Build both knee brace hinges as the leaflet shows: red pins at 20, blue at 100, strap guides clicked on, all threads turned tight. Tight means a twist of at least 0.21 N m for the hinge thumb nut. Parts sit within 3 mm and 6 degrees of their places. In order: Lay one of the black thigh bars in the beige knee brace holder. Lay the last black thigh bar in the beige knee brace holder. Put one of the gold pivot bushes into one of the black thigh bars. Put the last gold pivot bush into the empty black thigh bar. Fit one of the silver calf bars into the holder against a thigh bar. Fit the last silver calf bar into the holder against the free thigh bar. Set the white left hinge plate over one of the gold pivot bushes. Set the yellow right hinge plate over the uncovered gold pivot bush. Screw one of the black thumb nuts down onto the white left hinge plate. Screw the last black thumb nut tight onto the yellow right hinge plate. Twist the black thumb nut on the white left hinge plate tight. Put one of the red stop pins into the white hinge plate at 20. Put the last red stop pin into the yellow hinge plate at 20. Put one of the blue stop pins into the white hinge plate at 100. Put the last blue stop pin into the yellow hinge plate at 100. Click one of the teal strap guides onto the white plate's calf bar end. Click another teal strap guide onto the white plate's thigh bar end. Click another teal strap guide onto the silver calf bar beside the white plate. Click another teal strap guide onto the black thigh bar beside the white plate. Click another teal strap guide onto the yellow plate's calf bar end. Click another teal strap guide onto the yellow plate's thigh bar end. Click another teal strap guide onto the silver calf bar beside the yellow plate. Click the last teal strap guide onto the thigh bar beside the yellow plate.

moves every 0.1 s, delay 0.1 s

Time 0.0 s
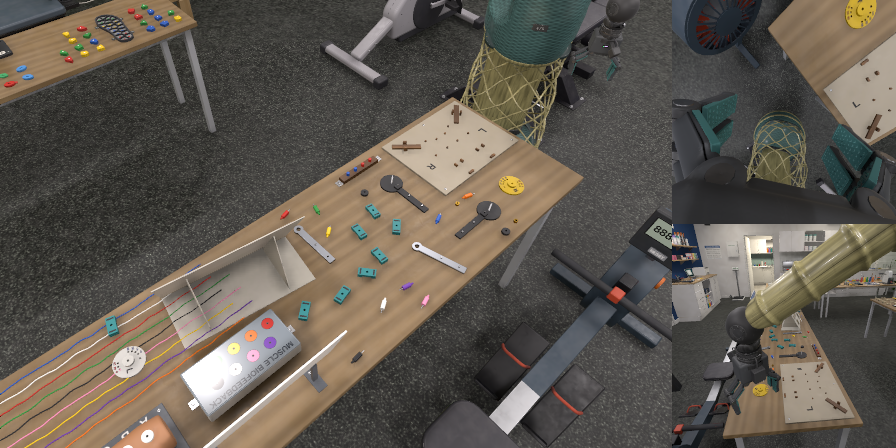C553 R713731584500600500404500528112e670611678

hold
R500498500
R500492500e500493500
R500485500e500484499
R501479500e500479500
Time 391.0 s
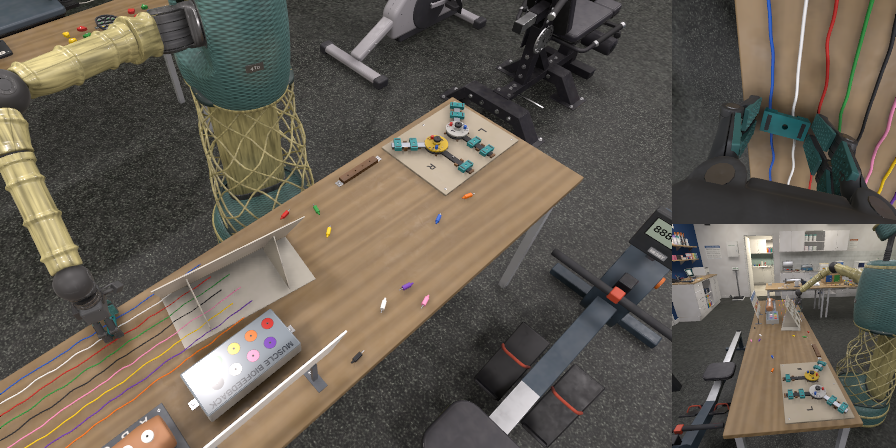C553 R341803391500600500544500410067e301673479

R500499501500500500460
R500499500500500500460
R500500500500500500490
R501499501500500500490
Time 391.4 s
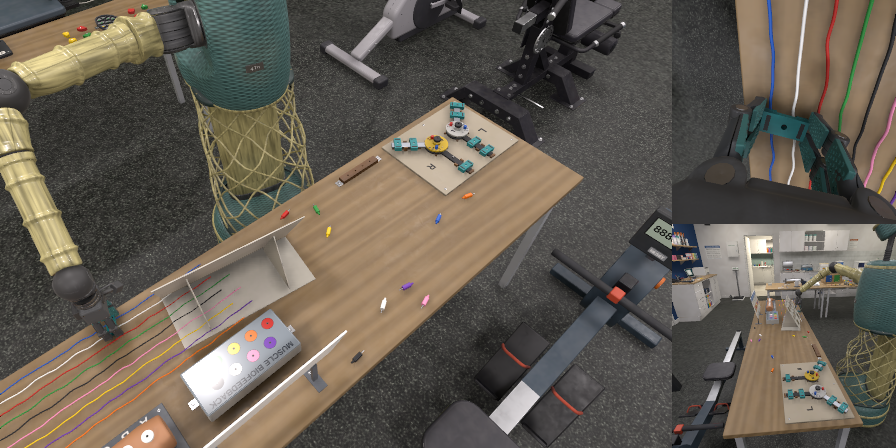C553 R341803391500600500544500410055e301673479

R501499501500500500490
hold
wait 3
R500493500
R501485501
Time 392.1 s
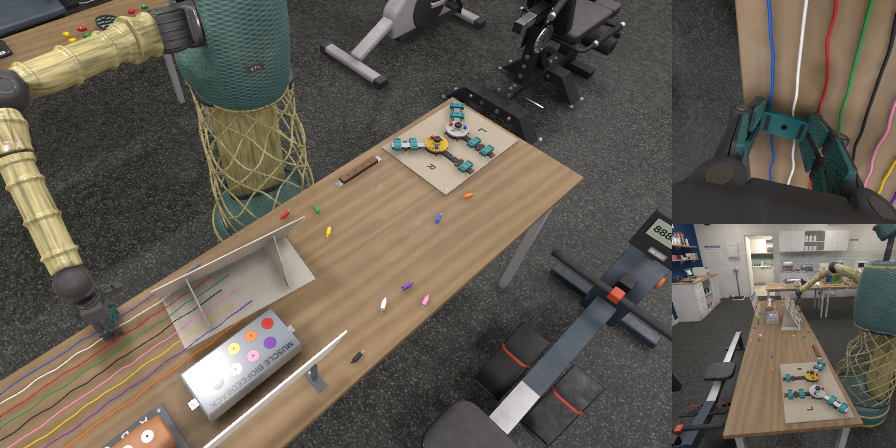C553 R341803391500600500544500410055e301673479

R503472503
R507461505500499500500
R516455511500497500500e490477513
R526455518500495501500e492478512
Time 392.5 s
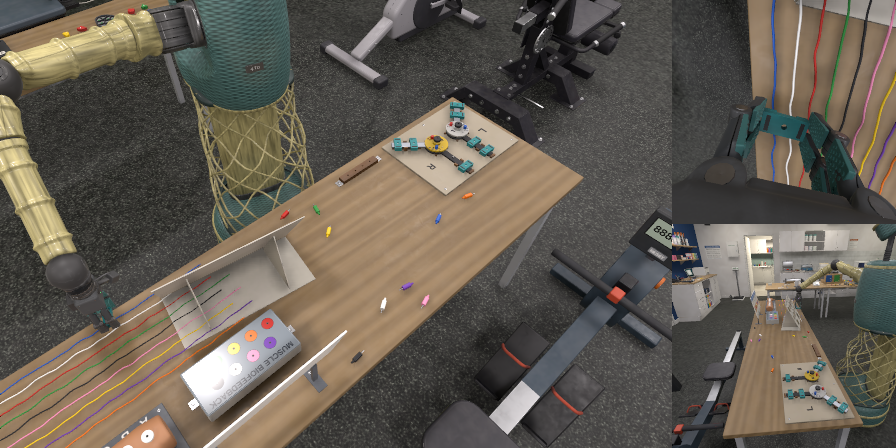C553 R343789392501600500545499411055e298667482

R537464526500493501500e497479509
R544474532501492500500e502480505
R549482535501491500500e507482501
R551485536501490500500e511484498
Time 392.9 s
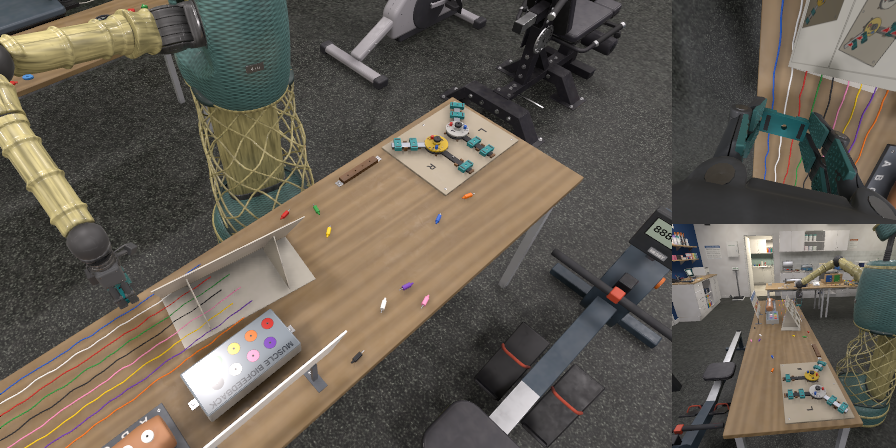C553 R360775404500600499554499416055e296658486

R552487536501490500500e515484496
R552487536500491499500e518483495
R551487536500491500500e520484494
R551487537501491500500e523484493
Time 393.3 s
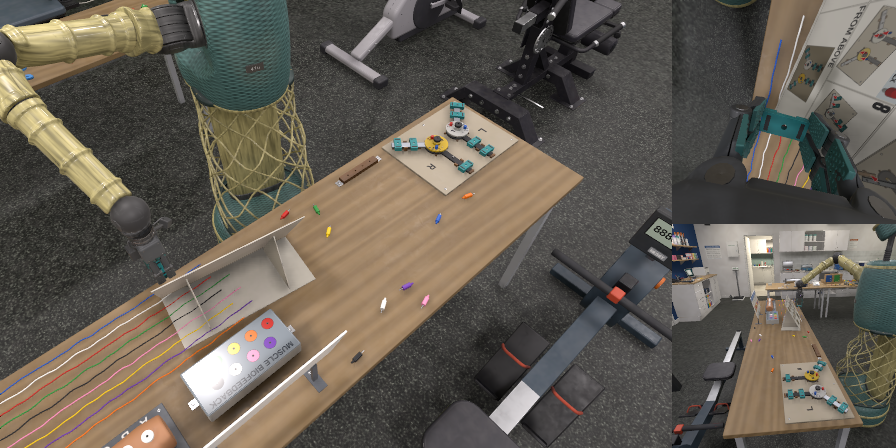C553 R383770419500600499566499425055e302650485

R553487536501490499500e526484492
R553487536501490499500e528484492
R551487536500491500500e531484492
R551487536500491500500e533484492
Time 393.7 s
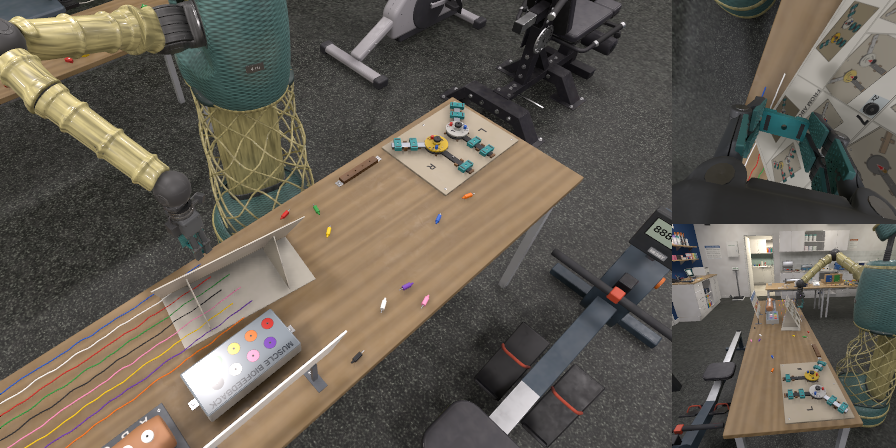C553 R405764434500600500576500435055e314643481

R552487536501490499500e535485492
R551488536501490499500e537486492
R551488535500491500500e539487493
R551488536500491500500e541488494
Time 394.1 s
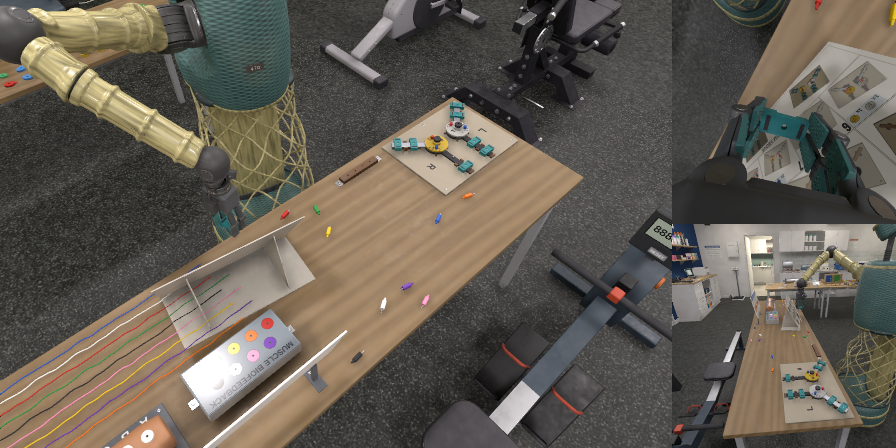C553 R428759449500600500585500447055e330635478

R551488536501491499500e542487496
R552488535501490499500e544489496
R553490533500490500500e547493496
R554493530500490500500e550495497
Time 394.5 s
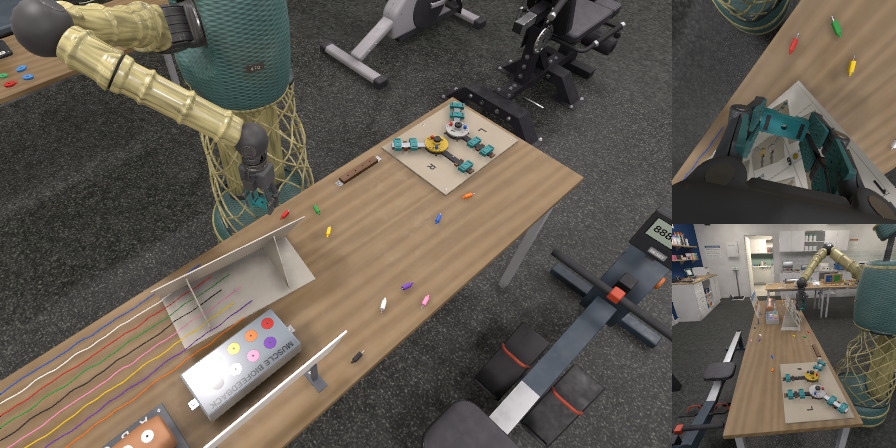C553 R451754464500600500592500460055e349629475

R556496527501490499500e552499497
R558499524501490499500e553503497
R559503520500490499500e555508497
R560507516500489499500e556513498
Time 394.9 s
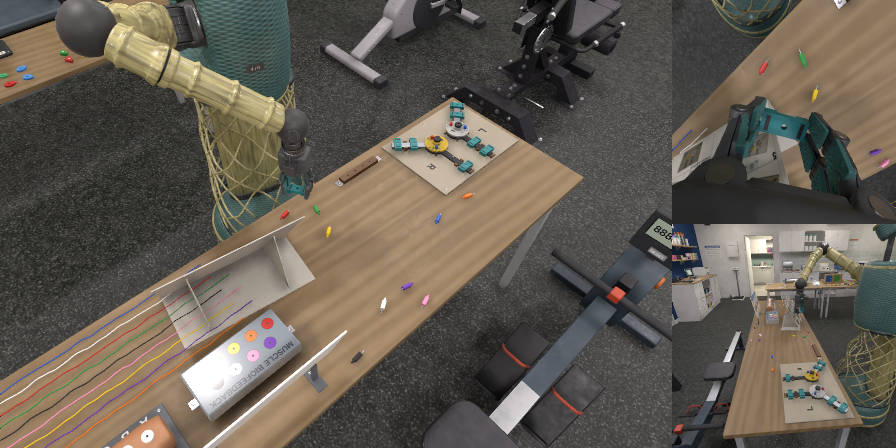C553 R476752475500600500597500474055e372628474

R561511512500489499500e555518498
R562515508500490499500e556523499
R561518503500490499500e554526500
R560521499500490499500e552530502
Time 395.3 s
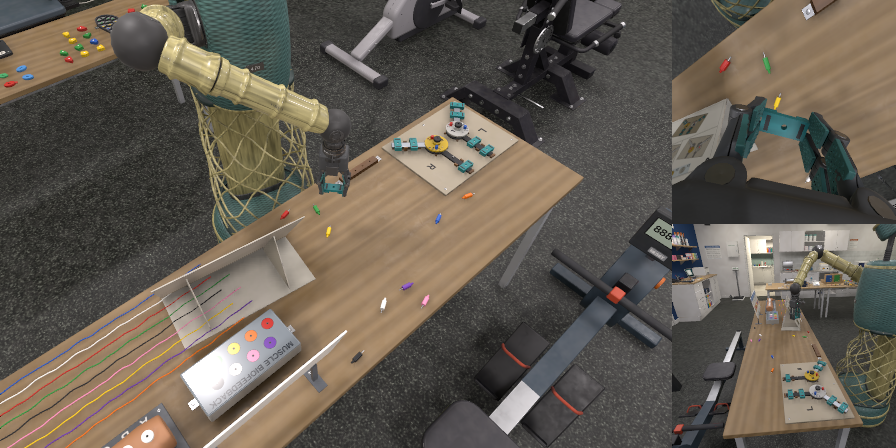C553 R503758480499600501600501490055e397636473

R558524495499490499500e549534503
R557527491499490499500
R556528489499490499500
R554528488499491498500
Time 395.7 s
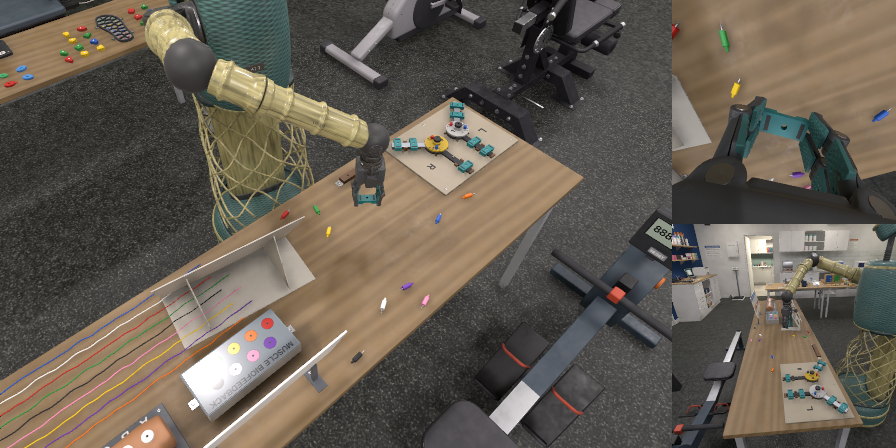C553 R528768477499600501600501506055e420651474

R547525489499492498500e537538508
R538521490499494499500e530534508
R526515492499496499500
R515509495499497499500
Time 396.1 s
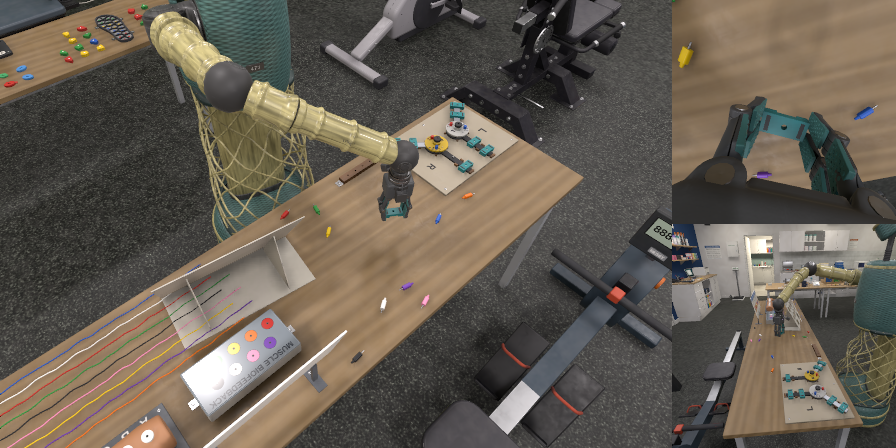C553 R547779473499600501599500516055e438667478

R507503497
hold
hold
hold
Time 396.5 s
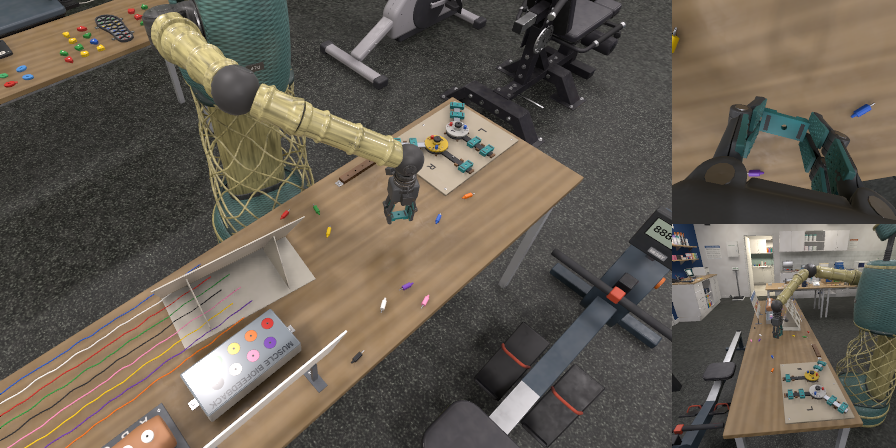C553 R550780472500600500598500518055e441670479

hold
hold
R499500498
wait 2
R500500500
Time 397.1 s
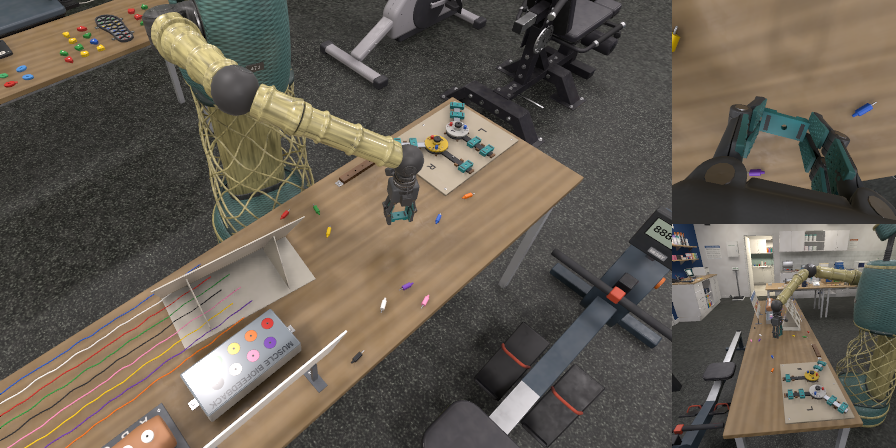C553 R549780472500600500598500518055e441671479

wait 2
B500500503
B500500513
R501500501 B500500527
R502500502 B500500542
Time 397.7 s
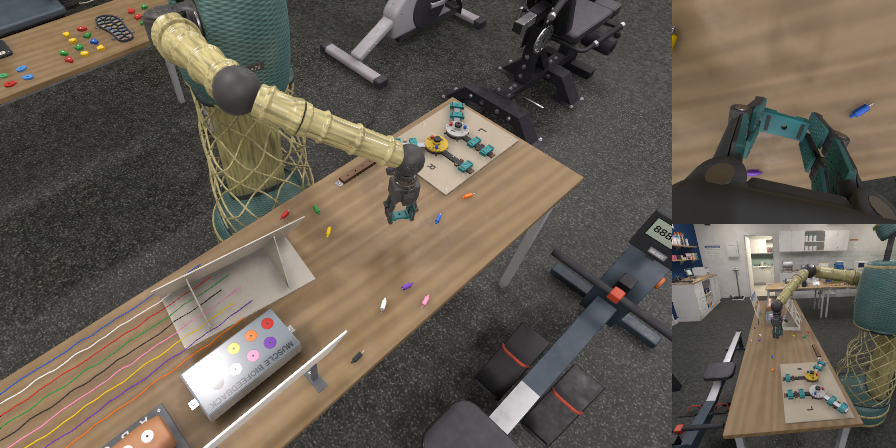C553 R552780474501600500598499520055e443671479

R503500502 B500500554
B500500563
B500500568
R500500501 B500500571
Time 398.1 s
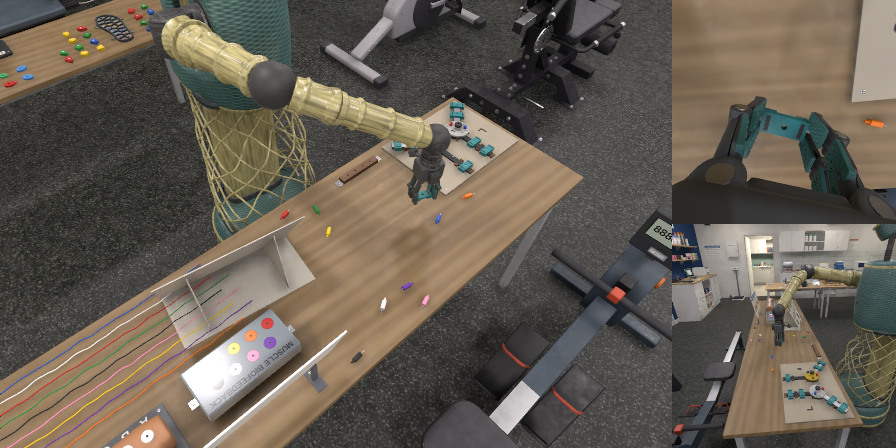C553 R574780497500600500594500535055e466671486

B500500572
B500500568
B500500562
B500500552
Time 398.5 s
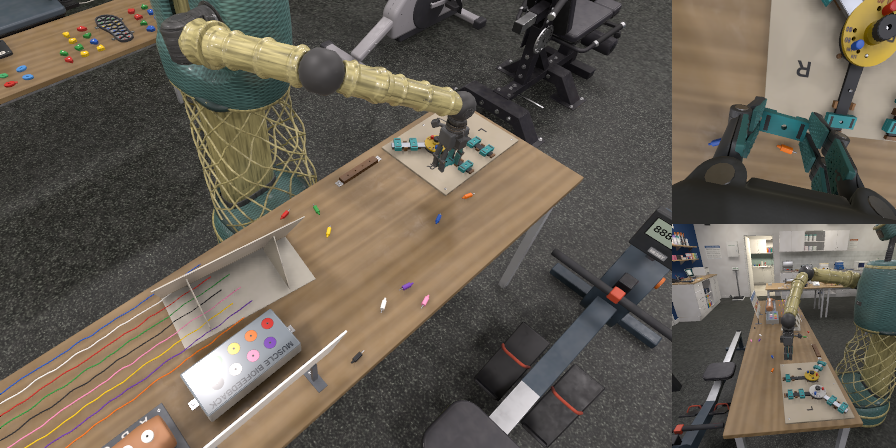C553 R598780535500600500584500554055e495671500

R499499499 B500500541
B500500527
R499499498 B500500513
hold
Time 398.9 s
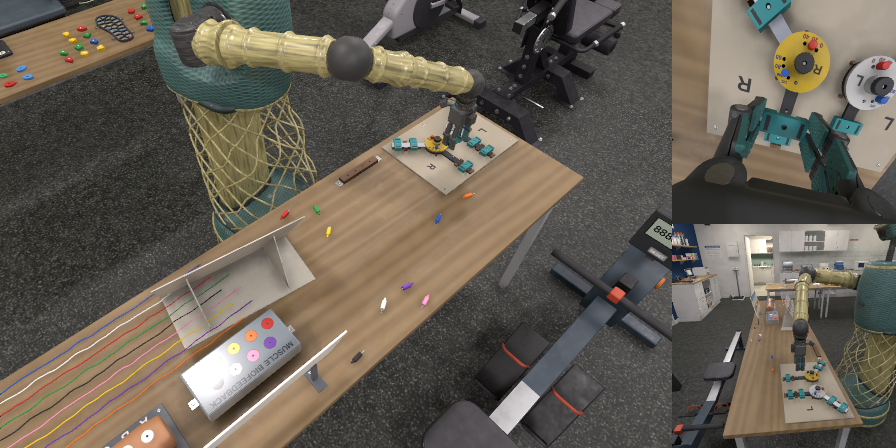C553 R608780559500600500576500564055e510671512

R499499498
hold
hold
R500506501
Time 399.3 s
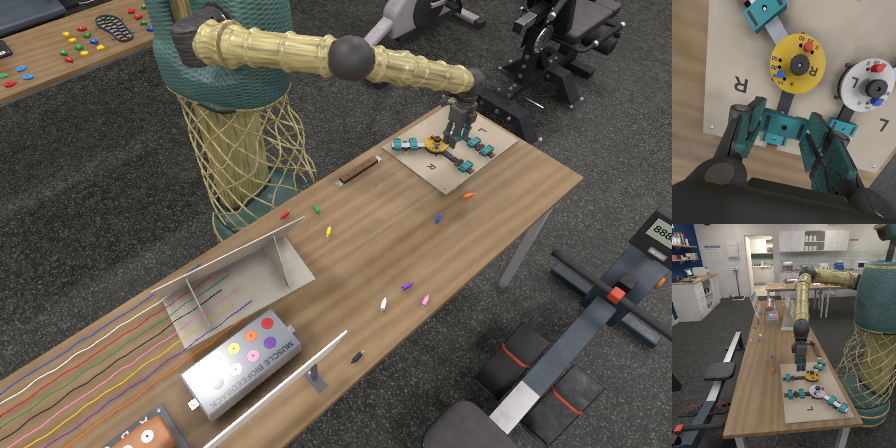C553 R608780559500600500576500565055e510670512

R500514500
R499525501
R500532502
R499529502e504520502
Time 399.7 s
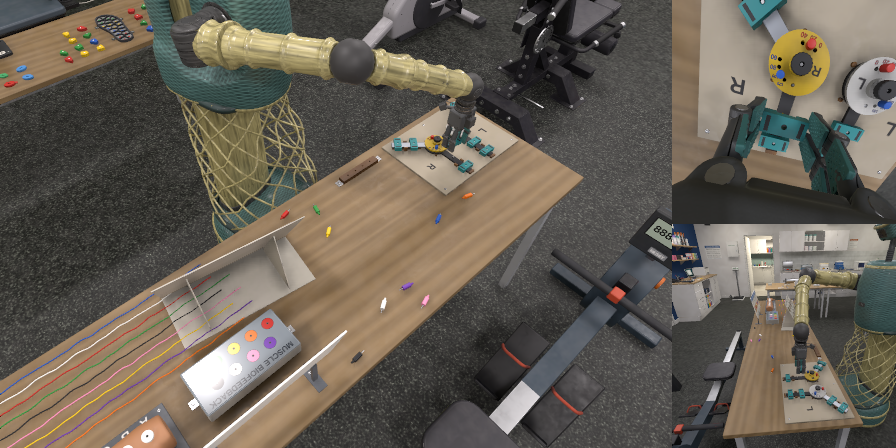C553 R608786559500600500576500565055e511674512

R499519501
R500509499
R500502500
hold
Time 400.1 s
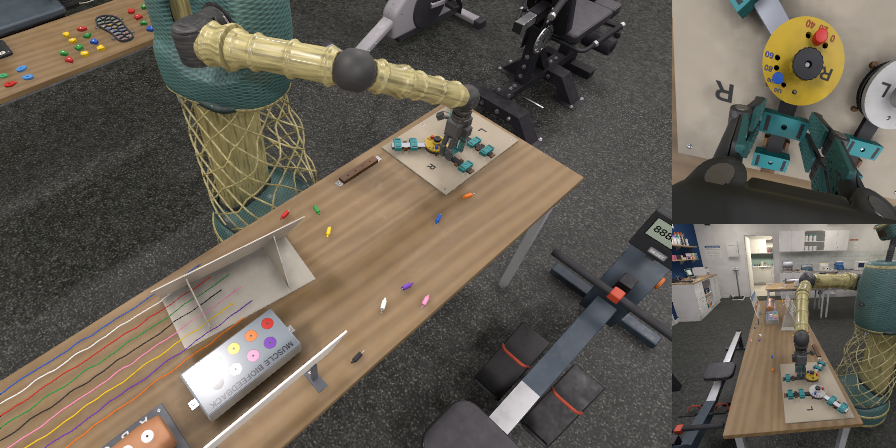C553 R608796560500600500576500565055e513680513

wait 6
R500500500
hold
R500500502
hold
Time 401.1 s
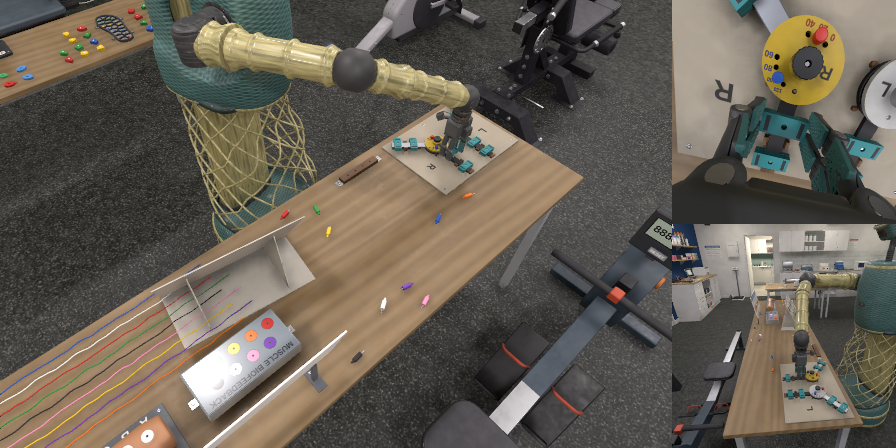C553 R608796560500600500576500565055e513680513

hold
hold
R500500500
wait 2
R502501497
R504501495
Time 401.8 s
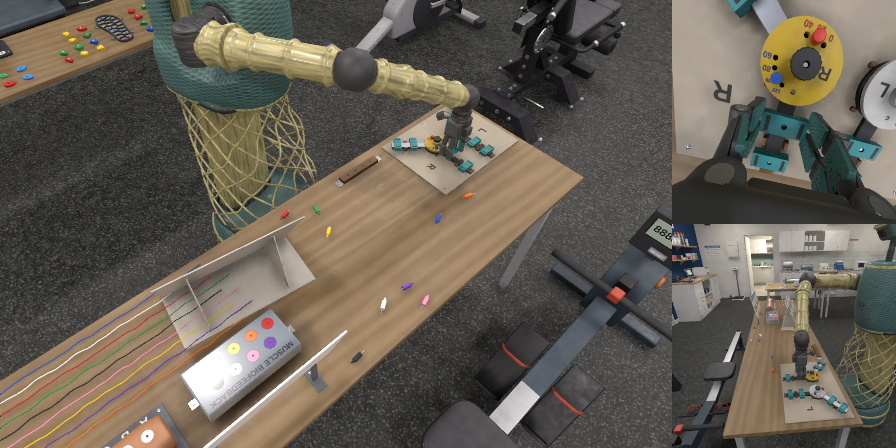C553 R608796560500600500576500565055e513680514

R505502494500501500500
R505503494
R503504496
R501506499
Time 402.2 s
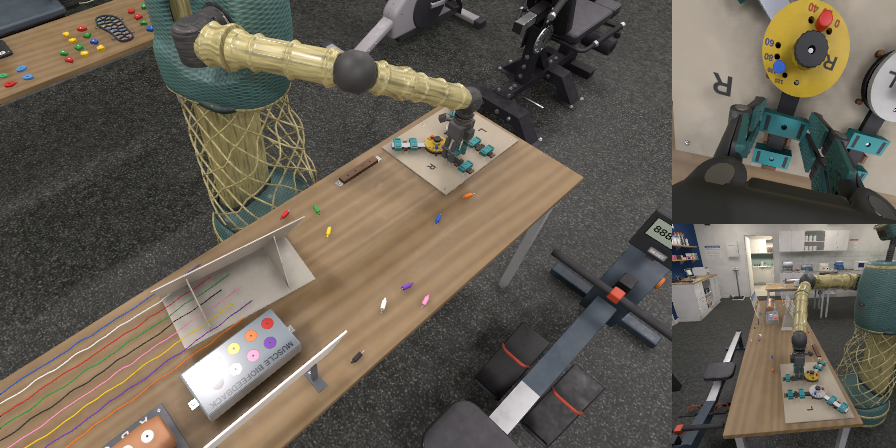C553 R610797558500600500577500564055e513682514

R500508500
R500509500
R500512500
R500511500
